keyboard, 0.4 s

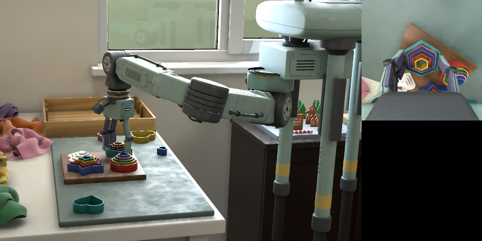R -170 487 1616, 0 100 0, 69 0 -72, 74. Base. Camera 547, 1 24 97, 100 -2 0

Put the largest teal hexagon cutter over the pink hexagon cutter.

> f9 x6
